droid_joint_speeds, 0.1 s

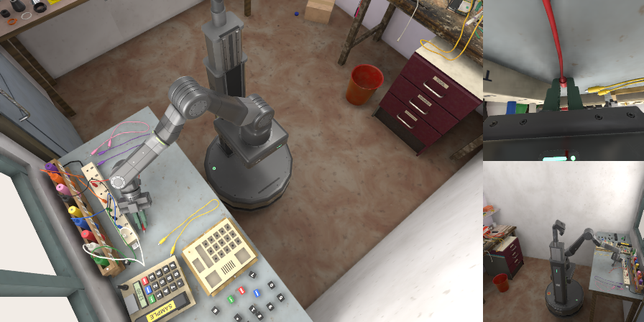R joints 89 46 65 50 58 90, 176 -640 16, 66 -28 -70, 39 92 -1, 10. Torso joints 282. Base. Camera 617 -469 1155, -34 23 -91, 60 80 -2

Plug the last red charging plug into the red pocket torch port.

[-0.01, -0.06, 0.02, -0.03, -0.03, 0.01, 1.00, 0.000, 0.000, 0.000, 0.00]
